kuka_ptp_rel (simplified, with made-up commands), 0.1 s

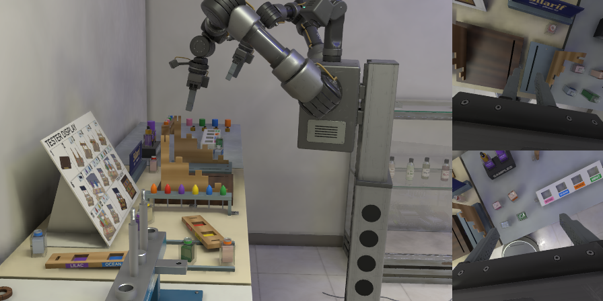R joints 155 42 -122 129 -69 20 -7, 458 -290 332, 42 0 -91, 0 -100 0, 110. L joints 134 12 -115 106 -67 25 15, 513 111 259, 20 4 -98, 23 -97 0, 28. Torso joints 712. Base. Camera -14 1766 529, 23 -95 -24, -97 -24 2

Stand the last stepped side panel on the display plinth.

R: PTP_REL {A1 -0.02, A2 -0.06, A3 0.01, A4 -0.02, A5 0.01, A6 0.00, A7 0.03}
L: PTP_REL {A1 -2.26, A2 -2.97, A3 -0.04, A4 -2.38, A5 0.46, A6 -1.29, A7 0.87}
